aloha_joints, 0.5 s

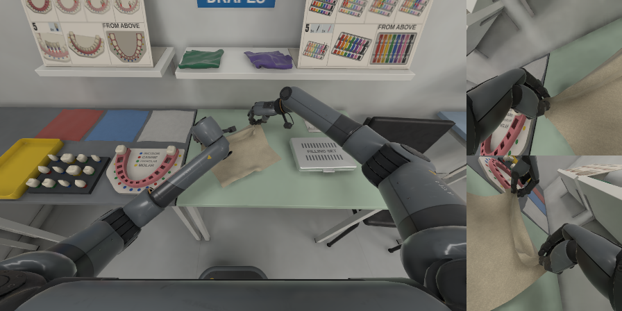R joints 56 39 -51 66 101 -45 -61, 725 -100 898, 29 17 -94, 26 93 25, 0, tips 17 43 121, 24 56 124, 6 55 123, -14 43 57. L joints 28 19 -41 96 -7 -91 74, 611 119 880, 7 3 -100, -87 -48 -8, 0, tips 17 -42 121, 24 -58 124, 6 -57 123, -14 -43 57. Torso joints 673. Base. Head 0 52. Camera 125 0 1421, 61 0 -79, 0 -100 0
[0.483, 0.340, -0.709, 1.668, -0.124, -1.585, 1.285, 0.00, 0.017, -0.042, 0.121, 0.024, -0.058, 0.124, 0.006, -0.057, 0.123, -0.014, -0.043, 0.057, 0.976, 0.685, -0.886, 1.153, 1.755, -0.778, -1.073, 0.00, 0.017, 0.043, 0.121, 0.024, 0.056, 0.124, 0.006, 0.055, 0.123, -0.014, 0.043, 0.057, 0.673, 0.000, 0.000, 0.000, 0.001, 0.909]

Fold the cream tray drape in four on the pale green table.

[0.491, 0.342, -0.709, 1.653, -0.122, -1.577, 1.278, 0.00, 0.019, -0.052, 0.117, 0.024, -0.050, 0.122, 0.006, -0.052, 0.121, -0.013, -0.042, 0.057, 0.977, 0.679, -0.882, 1.144, 1.756, -0.776, -1.072, 0.00, 0.018, 0.053, 0.117, 0.023, 0.050, 0.122, 0.006, 0.050, 0.121, -0.013, 0.043, 0.057, 0.673, 0.000, 0.000, 0.000, 0.001, 0.909]
